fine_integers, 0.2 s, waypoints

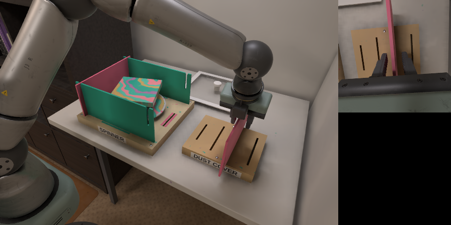R 455 -432 116, 34 0 -94, 0 -100 0, 31. Base. Camera -55 -499 507, 69 40 -61, 51 -86 0
45522,-43187,11635,-30937,-6,-5417,3065,0,0,0

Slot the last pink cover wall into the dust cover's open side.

45546,-43176,11645,-30939,-8,-5421,406,-6,-2,0
